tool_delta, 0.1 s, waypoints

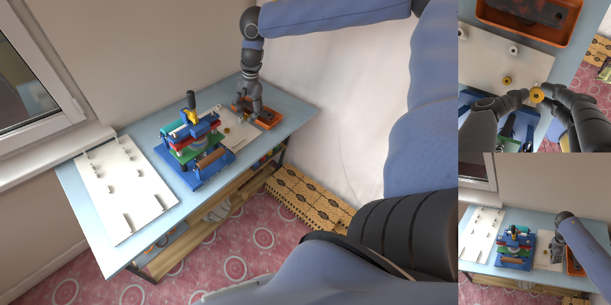R 74 570 707, -1 100 1, 87 1 -50, 18, tips 0 -20 176, 15 20 178, -15 21 178. Base. Camera 715, 0 76 65, 100 0 0

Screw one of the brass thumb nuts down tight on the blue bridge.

R473484459500499495486t500511496i500492497m500490497 B500500500
